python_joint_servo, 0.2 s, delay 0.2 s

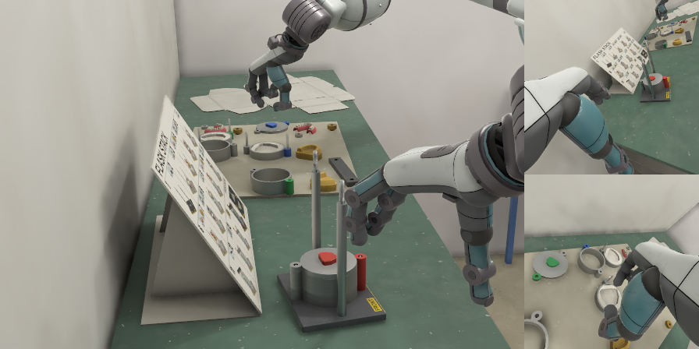R joints 142 73 -123 117 57 -85 99, 663 -476 154, -2 0 -100, 60 -80 -1, 23, tips 24 28 133, 25 89 135, 8 54 93. L joints 82 99 -53 107 134 -60 -47, 551 502 263, 3 -23 -97, -66 73 -19, 119, tips 22 14 152, 30 -130 154, 6 -130 154. Torso joints 453. Base. Camera 735 1163 620, -3 -93 -36, -100 4 -4
right.servo_j([2.478, 1.270, -2.140, 2.038, 0.996, -1.482, 1.731])
right.gripper.move(0.023)
right.move_thumb(0.024, 0.028, 0.133)
right.move_index(0.025, 0.089, 0.135)
right.move_middle(0.008, 0.054, 0.093)
left.servo_j([1.425, 1.724, -0.922, 1.862, 2.344, -1.050, -0.813])
left.gripper.move(0.119)
left.move_thumb(0.022, 0.014, 0.152)
left.move_index(0.030, -0.130, 0.154)
left.move_middle(0.006, -0.130, 0.154)
torso.move(0.453)
base.move(0.000, 0.000, 0.000)

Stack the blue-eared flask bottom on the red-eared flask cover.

right.servo_j([2.390, 1.354, -2.110, 1.931, 0.919, -1.373, 1.624])
right.move_index(0.026, 0.089, 0.135)
left.servo_j([1.447, 1.721, -0.933, 1.860, 2.340, -1.058, -0.807])
torso.move(0.450)
